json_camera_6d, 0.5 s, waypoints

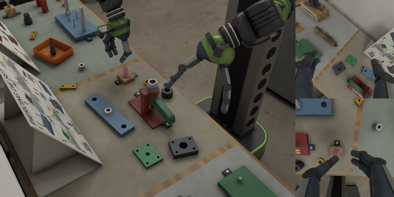R -107 -152 1217, -8 72 69, -70 -53 47, 30, tips 0 -24 145, 12 23 146, -12 23 147. L 121 -9 839, -38 91 15, -91 -40 14, 126, tips 0 75 145, 12 -74 147, -12 -74 147. Base. Camera 823, 0 -73 -69
{"right": {"position": [-0.107, -0.152, 1.217], "rotation": [-0.708, 0.442, -0.550, -0.701, -0.534, 0.473], "gripper": 0.030, "thumb": [0.000, -0.024, 0.145], "index": [0.012, 0.023, 0.146], "middle": [-0.012, 0.023, 0.147]}, "left": {"position": [0.121, -0.009, 0.839], "rotation": [-0.190, 0.083, -0.978, -0.907, -0.396, 0.143], "gripper": 0.126, "thumb": [0.000, 0.075, 0.145], "index": [0.012, -0.074, 0.147], "middle": [-0.012, -0.074, 0.147]}, "base": [0.000, 0.000, 0.000]}

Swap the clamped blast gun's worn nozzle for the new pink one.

{"right": {"position": [-0.079, -0.135, 1.206], "rotation": [-0.685, 0.501, -0.530, -0.728, -0.502, 0.467], "gripper": 0.030, "thumb": [0.000, -0.024, 0.145], "index": [0.012, 0.023, 0.146], "middle": [-0.012, 0.023, 0.146]}, "left": {"position": [0.121, -0.009, 0.839], "rotation": [-0.190, 0.085, -0.978, -0.907, -0.397, 0.142], "gripper": 0.126, "thumb": [0.000, 0.075, 0.145], "index": [0.012, -0.074, 0.147], "middle": [-0.012, -0.074, 0.147]}, "base": [0.000, 0.000, 0.000]}
